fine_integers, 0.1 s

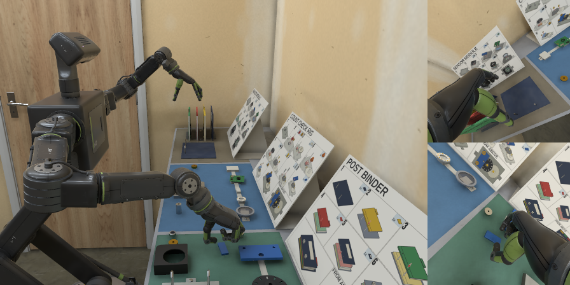R 519 -403 23, -1 0 -100, 99 15 -1, 19, tips 17 23 107, 17 70 108, 6 44 74, -10 40 66, -21 39 60. L 412 383 265, 1 0 -100, -100 0 -1, 96, tips 15 12 123, 21 -106 124, 4 -106 125, -13 -107 122, -28 -104 102. Base. Camera 446 -1166 565, 6 95 -32, 100 -6 1
51884,-40254,2264,-20428,-23789,147,1888,1658,2330,10668,1679,7049,10766,585,4387,7428,-1003,4016,6621,-2140,3886,5963,41245,38264,26456,-22162,22153,-106,9600,1509,1200,12309,2108,-10565,12424,401,-10618,12530,-1252,-10692,12153,-2812,-10436,10222,0,0,0

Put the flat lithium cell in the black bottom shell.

51886,-40211,2337,-20454,-23791,138,1852,1633,2326,10631,1631,7054,10764,585,4393,7435,-987,4071,6596,-2119,3902,6025,41223,38251,26470,-22167,22158,-127,9600,1509,1200,12309,2108,-10564,12424,400,-10618,12530,-1252,-10692,12153,-2812,-10436,10222,4,1,2
